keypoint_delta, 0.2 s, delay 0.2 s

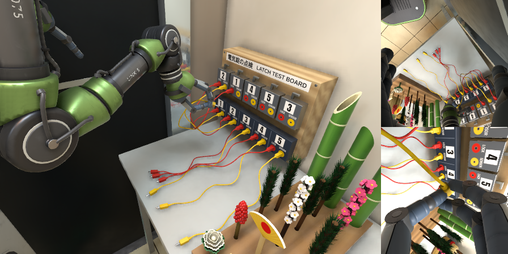R 55 318 601, 74 62 28, 52 -78 34, 0, tips 0 -5 142, 12 13 147, -12 -3 141. L -344 187 573, 21 97 9, 21 -14 97, 126, tips 0 75 145, 12 -74 147, -12 -74 147. Base. Camera 1370, 0 56 83, 100 0 0

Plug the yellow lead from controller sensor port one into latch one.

R523484534481496546458504564t500509497i500477489m500498499 L500500500501500501501500501 B500500500
